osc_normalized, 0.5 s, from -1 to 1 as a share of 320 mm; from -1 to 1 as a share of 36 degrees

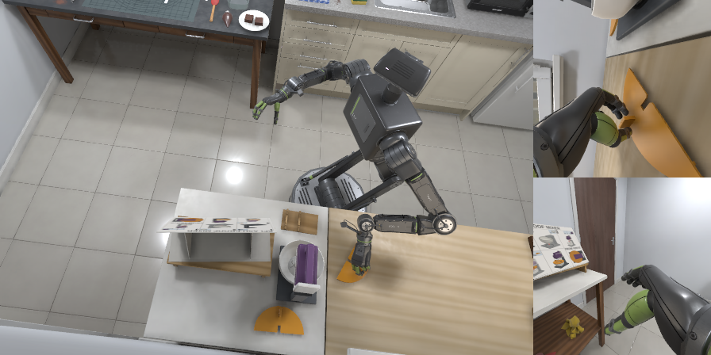R 440 -225 970, 42 60 -67, 89 -14 44, 92, tips 15 -7 124, 21 100 126, 4 100 125, -12 101 122, -28 100 104. L 201 540 831, -36 45 -82, -76 -65 -2, 23, tips 14 -28 124, 24 -65 125, 6 -66 125, -10 -42 59, -22 -41 53. Base. Camera 806 709 2295, -19 -42 -89, -96 27 8

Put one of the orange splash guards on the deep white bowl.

[-0.002, 0.000, 0.001, 0.000, 0.000, 0.000, -0.91, 0.000, 0.000, 0.000, 0.000, 0.000, 0.000, 0.000, 0.000, 0.000, 0.000, 0.000, 0.000, 0.000, 0.000, 0.000, -0.005, 0.001, 0.004, -0.584, -0.480, 0.001, 0.48, 0.003, -0.001, 0.000, 0.000, 0.000, 0.000, 0.000, 0.000, 0.000, 0.000, 0.004, 0.018, 0.001, 0.001, 0.011, 0.000, 0.000, 0.000]
